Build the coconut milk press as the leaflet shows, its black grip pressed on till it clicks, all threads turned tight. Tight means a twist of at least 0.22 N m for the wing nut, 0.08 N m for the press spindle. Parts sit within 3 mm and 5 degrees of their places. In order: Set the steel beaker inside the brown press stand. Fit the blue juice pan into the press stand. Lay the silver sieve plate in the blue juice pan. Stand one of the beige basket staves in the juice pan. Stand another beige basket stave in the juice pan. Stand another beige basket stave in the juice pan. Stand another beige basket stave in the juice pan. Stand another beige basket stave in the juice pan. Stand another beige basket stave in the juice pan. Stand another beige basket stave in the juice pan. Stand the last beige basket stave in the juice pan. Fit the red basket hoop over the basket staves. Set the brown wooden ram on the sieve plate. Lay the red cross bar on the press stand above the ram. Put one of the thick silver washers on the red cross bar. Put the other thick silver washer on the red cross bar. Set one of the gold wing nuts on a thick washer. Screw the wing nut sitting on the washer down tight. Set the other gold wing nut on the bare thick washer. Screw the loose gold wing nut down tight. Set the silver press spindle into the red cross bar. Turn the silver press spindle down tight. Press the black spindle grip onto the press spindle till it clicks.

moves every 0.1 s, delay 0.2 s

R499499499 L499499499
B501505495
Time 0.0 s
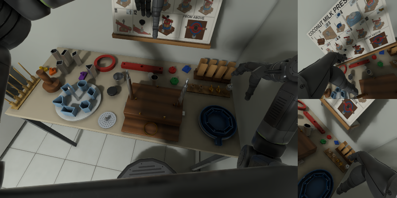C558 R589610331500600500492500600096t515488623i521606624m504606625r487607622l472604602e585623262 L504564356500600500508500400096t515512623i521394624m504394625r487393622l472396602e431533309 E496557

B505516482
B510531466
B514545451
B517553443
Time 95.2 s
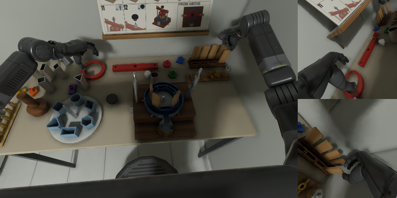C559 R606623399534594503490500600018t515531625i523563626m506563626r490540566l478540559e599587296 L432620370513597522450525417070t515496624i523411625m506411625r490459565l478461559e383587269 E496557

hold
hold
R499499499
hold
R499498499
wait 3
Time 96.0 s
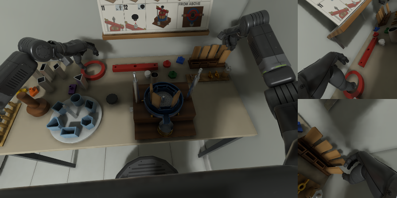C559 R605623399534594503491500600018t515531625i523563626m506563626r490540566l478540559e599587297 L432620370513597522450525417070t515496624i523411625m506411625r490459565l478461559e384587269 E496557

R500506498
R500512498
R500516498500501500500
R500513499
R500507499
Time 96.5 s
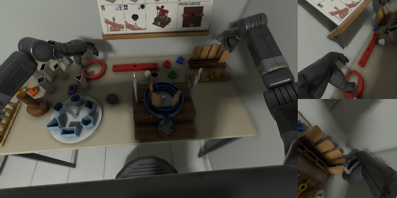C559 R605626399534594503491500600018t515531625i523563626m506563626r490540566l478540559e599588296 L432620370513597522450525417070t515496624i523411625m506411625r490459565l478461559e384587269 E496557

R500502499
hold
Rt500504500i500497500m500497500
Rt500506500i500494500m500495500
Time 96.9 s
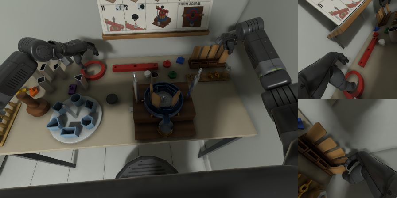C559 R606629399534594503492500600018t515531625i523563626m506563626r490540566l478540559e598589296 L432620370513597522450525417070t515496624i523411625m506411625r490459565l478461559e384587269 E496557

Rt500506500m500494500
Rt500506500i500494500m500494500
Rt500505500i500494500m500494500
Rt500502499i500498499m500499499
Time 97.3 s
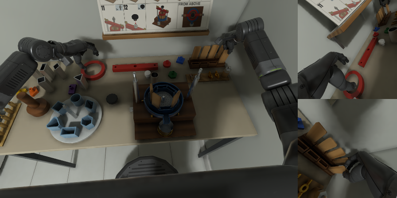C559 R606629399534594503492500600008t515536625i523558626m506558626r490540566l478540559e598589296 L432620370513597522450525417070t515496624i523411625m506411625r490459565l478461559e384587269 E496557

Rt501509497i499497498m500497498r500500499l501500499
R500499499t502516494i499495497m500494496r500500497l501500498
Rt502519493i498492497m499492496l501500497
Rr500500497
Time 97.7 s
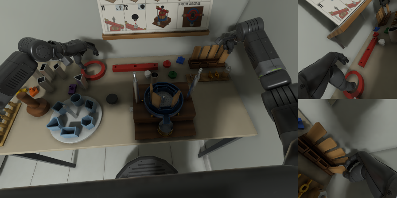C559 R606629399534594503492500600005t515536625i524557625m506557626r490540565l479540559e598589296 L432620370513597522450525417070t515496624i523411625m506411625r490459565l478461559e384587269 E496557

Ri498491497m499491496r500500497l500500498
Rr500500497l500500498
Rr500500497l500500498
hold
